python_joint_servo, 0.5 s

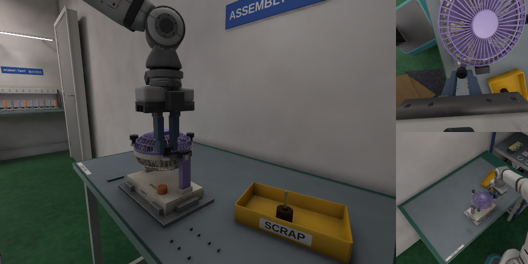R joints 43 14 106 0 60 -114, 401 -323 167, 0 0 -100, 94 -33 0, 21. Torso joints 372. Base. Camera 98 -593 275, 83 53 -19, 54 -84 1
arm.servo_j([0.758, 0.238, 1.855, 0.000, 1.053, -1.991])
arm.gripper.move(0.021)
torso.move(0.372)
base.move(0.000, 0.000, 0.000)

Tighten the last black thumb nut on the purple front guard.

arm.servo_j([0.753, 0.226, 1.873, -0.008, 1.048, -0.798])
arm.gripper.move(0.010)
